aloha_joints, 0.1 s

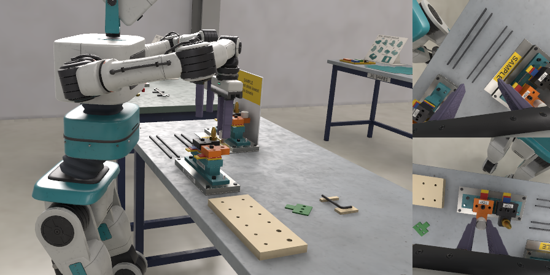R joints 104 13 -91 95 -77 91 -125, 412 -1 154, 0 0 -100, -45 90 0, 26. L joints 100 71 -83 130 -77 100 -137, 330 281 152, 0 0 -100, 30 95 0, 87. Torso joints 366. Base. Camera 455 -1417 546, -6 96 -28, 100 8 5
[1.738, 1.238, -1.447, 2.274, -1.347, 1.748, -2.388, 0.68, 1.808, 0.235, -1.587, 1.655, -1.340, 1.594, -2.183, 0.21, 0.366, 0.000, 0.000, 0.000]

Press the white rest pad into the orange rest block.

[1.738, 1.240, -1.446, 2.275, -1.347, 1.747, -2.389, 0.68, 1.803, 0.235, -1.589, 1.660, -1.346, 1.586, -2.181, 0.00, 0.366, 0.000, 0.000, 0.000]
